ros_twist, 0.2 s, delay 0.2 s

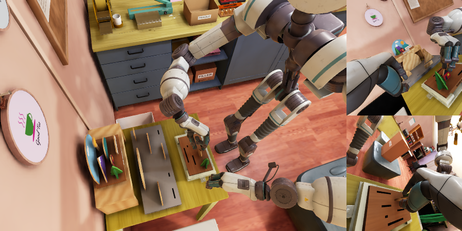R 519 122 73, 12 44 -89, -75 62 21, 6, tips 21 39 153, 24 78 155, 9 54 86. L 557 318 146, 35 -32 -88, -77 44 -46, 13, tips 21 -41 153, 30 -74 155, 6 -75 154. Base. Camera 818 464 1039, -23 -48 -85, -91 41 1

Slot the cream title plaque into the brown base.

right_twist: {linear: {x: 0.048, y: -0.103, z: 0.041}, angular: {x: -0.07, y: -0.03, z: -1.34}}
right_gripper: {position: 0.007}
right_thumb: {thumb_x: 0.000, thumb_y: 0.000, thumb_z: 0.000}
right_index: {index_x: 0.000, index_y: 0.000, index_z: 0.000}
right_middle: {middle_x: -0.005, middle_y: 0.001, middle_z: 0.002}
left_twist: {linear: {x: 0.000, y: 0.000, z: 0.000}, angular: {x: 0.00, y: 0.00, z: 0.00}}
left_gripper: {position: 0.013}
left_thumb: {thumb_x: 0.000, thumb_y: 0.000, thumb_z: 0.000}
left_index: {index_x: 0.000, index_y: 0.000, index_z: 0.000}
left_middle: {middle_x: 0.000, middle_y: 0.000, middle_z: 0.000}
cmd_vel: {linear: {x: 0.000, y: 0.000}, angular: {z: 0.00}}
